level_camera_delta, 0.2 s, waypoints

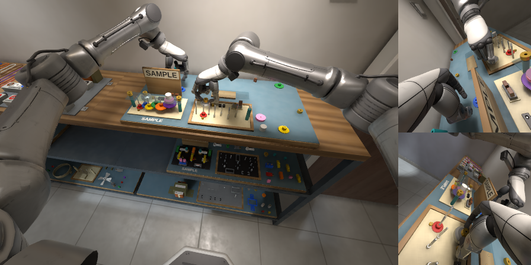R 28 388 524, 2 100 0, -93 1 37, 11, tips 17 32 122, 18 71 123, 7 47 73, -10 44 64. L -88 363 658, 0 100 0, -100 0 -10, 12, tips 15 -31 134, 16 -71 135, 7 -47 80, -11 -43 71. Base. Camera 1296, 0 74 68, 100 0 0

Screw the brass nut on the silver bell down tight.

R498499500499396501493t501506500i501495501m499500508r500500507 L500500500500499500501t500500500i500500500m500500500r500500500 B500500500
